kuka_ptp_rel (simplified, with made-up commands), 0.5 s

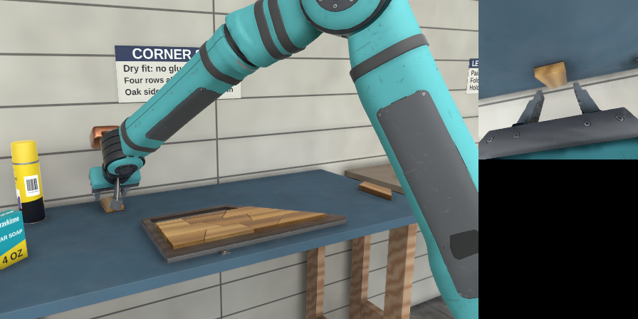R joints -51 21 102 -71 23 88, 692 647 39, 73 31 -62, -39 92 0, 58. Camera -312 429 325, 97 -12 -20, -12 -99 -1

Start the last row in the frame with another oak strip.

PTP_REL {A1 0.08, A2 0.35, A3 0.41, A4 -1.67, A5 -0.30, A6 1.76}
